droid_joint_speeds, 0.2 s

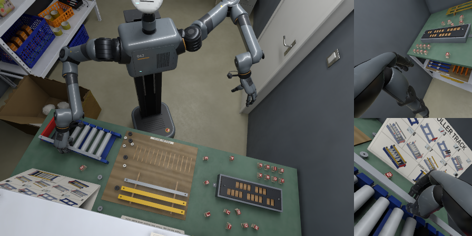R joints -43 48 16 117 23 -47 45, 343 -571 104, 2 -5 -100, 84 -55 4, 14, tips 17 33 123, 25 64 124, 6 62 125, -14 43 56. L joints 90 138 -98 128 -101 51 -140, 399 442 324, 0 0 -100, -90 -43 0, 96, tips 17 13 122, 29 -106 123, 6 -107 125, -18 -107 121. Torso joints 798. Base. Camera 788 -160 1178, -38 21 -90, 31 95 9

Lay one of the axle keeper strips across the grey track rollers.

[0.02, -0.02, -0.03, -0.07, 0.04, 0.08, -0.02, 1.00, 0.000, 0.000, 0.000, 0.000, 0.000, 0.000, 0.000, 0.000, 0.000, 0.000, 0.000, 0.000, 0.00, 0.00, 0.00, 0.00, 0.00, 0.00, 0.00, 0.00, 0.000, 0.000, 0.000, 0.000, 0.000, 0.000, 0.000, 0.000, 0.000, 0.000, 0.000, 0.000, 0.000, 0.000, 0.000, 0.00]
